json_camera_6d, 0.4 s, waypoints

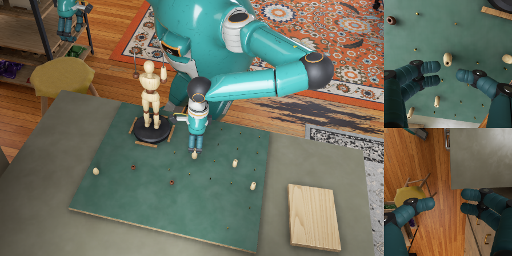R -395 -311 1226, -6 67 74, -21 72 -66, 35, tips 0 -27 129, 12 26 131, -12 25 131. L 10 51 1163, -5 66 75, 5 -75 66, 21, tips 0 20 130, 12 -18 130, -12 -19 131. Base. Camera 990, 5 -66 -75
{"right": {"position": [-0.395, -0.311, 1.226], "rotation": [0.975, 0.195, -0.102, -0.213, 0.719, -0.662], "gripper": 0.035, "thumb": [0.000, -0.027, 0.129], "index": [0.012, 0.026, 0.131], "middle": [-0.012, 0.025, 0.131]}, "left": {"position": [0.010, 0.051, 1.163], "rotation": [-0.997, -0.074, -0.005, 0.052, -0.748, 0.662], "gripper": 0.021, "thumb": [0.000, 0.020, 0.130], "index": [0.012, -0.018, 0.130], "middle": [-0.012, -0.019, 0.131]}, "base": [0.000, 0.000, 0.000]}

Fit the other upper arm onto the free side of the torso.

{"right": {"position": [-0.395, -0.310, 1.226], "rotation": [0.976, 0.195, -0.102, -0.213, 0.719, -0.661], "gripper": 0.035, "thumb": [0.000, -0.027, 0.129], "index": [0.012, 0.025, 0.131], "middle": [-0.012, 0.025, 0.131]}, "left": {"position": [0.008, 0.094, 1.214], "rotation": [-0.997, -0.073, -0.007, 0.050, -0.747, 0.663], "gripper": 0.021, "thumb": [0.000, 0.020, 0.130], "index": [0.012, -0.017, 0.130], "middle": [-0.012, -0.018, 0.131]}, "base": [0.000, 0.000, 0.000]}
